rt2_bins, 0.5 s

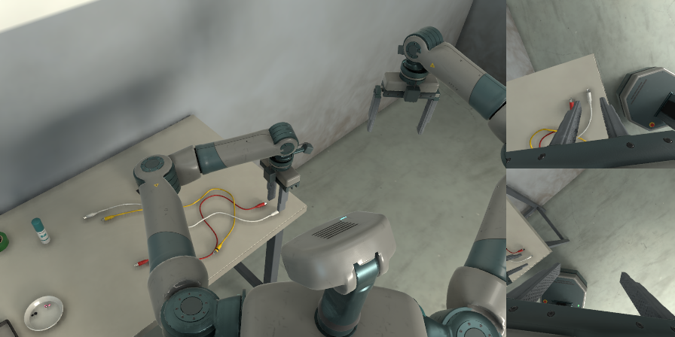R 689 -237 1115, 0 0 -100, 0 -100 0, 128. L 606 75 867, 0 0 -100, -81 -59 0, 40. Camera -279 138 1943, 69 1 -73, 4 -100 3

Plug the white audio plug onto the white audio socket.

0 128 128 128 128 128 128 0 129 130 111 128 128 128 195
